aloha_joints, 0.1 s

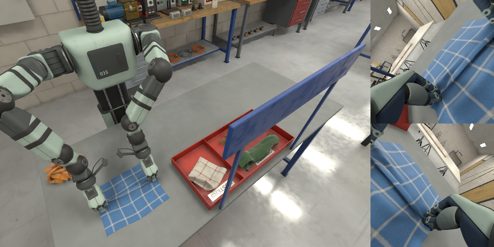R joints 107 30 15 105 6 32 -30, 503 -263 17, 0 -1 -100, 100 -1 0, 0, tips 12 33 105, 19 41 105, 4 42 106, -10 38 103. L joints 92 -14 47 78 51 28 6, 503 -62 17, 0 -1 -100, -100 1 0, 0, tips 13 -33 106, 18 -43 106, 5 -43 106, -10 -38 102. Torso joints 835. Base. Camera 923 -155 770, -58 39 -72, 57 82 -1
[1.603, -0.244, 0.827, 1.368, 0.883, 0.483, 0.101, 0.00, 0.013, -0.033, 0.106, 0.018, -0.043, 0.106, 0.005, -0.043, 0.106, -0.010, -0.038, 0.102, 1.873, 0.522, 0.259, 1.831, 0.106, 0.563, -0.515, 0.00, 0.012, 0.033, 0.105, 0.019, 0.041, 0.105, 0.004, 0.042, 0.106, -0.010, 0.038, 0.103, 0.835, 0.000, 0.000, 0.000]

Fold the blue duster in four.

[1.629, -0.241, 0.845, 1.392, 0.907, 0.475, 0.114, 0.00, 0.017, -0.066, 0.090, 0.016, -0.024, 0.097, 0.004, -0.034, 0.101, -0.010, -0.038, 0.102, 1.912, 0.528, 0.254, 1.861, 0.126, 0.559, -0.508, 0.00, 0.016, 0.065, 0.089, 0.015, 0.023, 0.096, 0.004, 0.032, 0.100, -0.010, 0.038, 0.103, 0.835, 0.000, 0.000, 0.000]
